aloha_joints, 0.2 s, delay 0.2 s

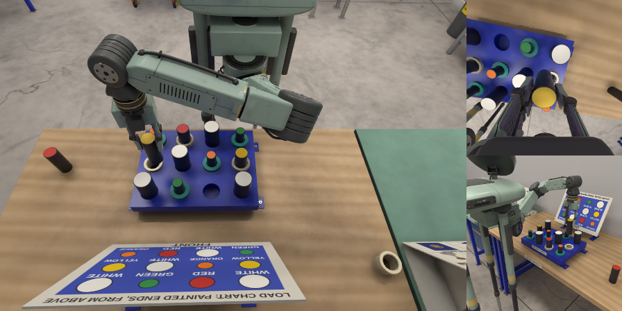R joints -21 116 62 111 -125 -104 -111, 498 -258 229, 1 0 -100, 18 -98 0, 39. Torso joints 618. Base. Camera 890 -62 770, -54 4 -84, 2 100 3
[-0.371, 2.026, 1.082, 1.938, -2.180, -1.814, -1.940, 0.32, 0.618, 0.000, 0.000, 0.000]

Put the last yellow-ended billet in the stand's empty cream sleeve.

[-0.285, 1.997, 1.167, 2.031, -2.129, -1.707, -2.055, 0.24, 0.618, 0.000, 0.000, 0.000]
